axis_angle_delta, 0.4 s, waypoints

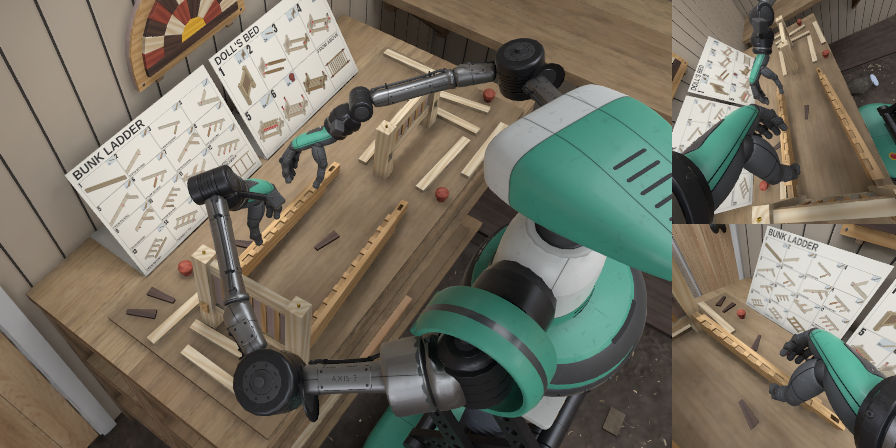R 565 -91 166, -17 43 -89, 95 30 -3, 49, tips 15 17 124, 21 80 126, 4 81 125, -12 82 122, -28 83 109. L 493 113 283, -16 9 -98, -27 95 13, 58, tips 15 -10 124, 21 -83 125, 4 -84 125, -13 -84 121, -28 -86 109. Base. Camera -42 623 1320, 34 -47 -82, -81 -58 0

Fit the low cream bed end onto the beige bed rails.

right position: -1.9 -8.6 4.1; rotation: -0.94 -0.26 -0.22 7.7; gripper: 5.3; thumb: 0.0 -0.4 0.0; index: 0.0 0.1 0.0; middle: 0.0 0.0 0.0; ring: 0.0 0.0 0.0; little: 0.0 0.0 0.0
left position: 3.8 -8.8 -0.6; rotation: 0.12 0.16 0.98 25.1; gripper: 5.8; thumb: 0.0 0.0 0.0; index: 0.0 0.0 0.0; middle: 0.0 0.0 0.0; ring: 0.0 0.0 0.0; little: 0.0 0.0 0.0
base: 0.0 0.0 0.0
